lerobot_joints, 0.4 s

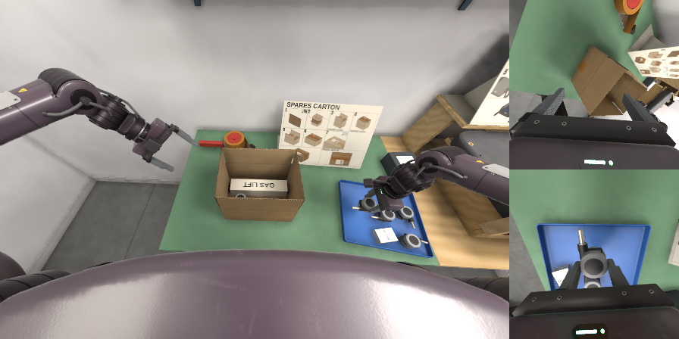R joints 90 85 -118 103 -61 -7 22, 366 -448 867, 2 -1 -100, 100 -9 2, 49. L joints 105 70 -109 103 -63 33 -23, 463 238 1045, -2 -58 -82, 48 -72 50, 110. Torso joints 793. Base. Head 0 57. Camera 125 -1 1490, 54 0 -84, 0 -100 0
{"right_j1.pos": 90.2, "right_j2.pos": 84.9, "right_j3.pos": -118.1, "right_j4.pos": 103.3, "right_j5.pos": -61.3, "right_j6.pos": -7.0, "right_j7.pos": 22.0, "right_grip.pos": 45, "left_j1.pos": 104.6, "left_j2.pos": 70.5, "left_j3.pos": -109.2, "left_j4.pos": 103.2, "left_j5.pos": -63.2, "left_j6.pos": 33.0, "left_j7.pos": -23.1, "left_grip.pos": 100, "t1.pos": 792.9, "forward.pos": 0.0, "left.pos": 0.0, "turn_left.pos": 0.0, "pan.pos": -0.1, "tilt.pos": 57.3}

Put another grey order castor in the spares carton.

{"right_j1.pos": 97.7, "right_j2.pos": 89.2, "right_j3.pos": -107.7, "right_j4.pos": 120.0, "right_j5.pos": -75.3, "right_j6.pos": -10.1, "right_j7.pos": 9.9, "right_grip.pos": 36, "left_j1.pos": 104.6, "left_j2.pos": 70.3, "left_j3.pos": -109.2, "left_j4.pos": 102.9, "left_j5.pos": -63.2, "left_j6.pos": 33.1, "left_j7.pos": -23.2, "left_grip.pos": 100, "t1.pos": 792.9, "forward.pos": 0.0, "left.pos": 0.0, "turn_left.pos": 0.0, "pan.pos": -0.1, "tilt.pos": 57.3}
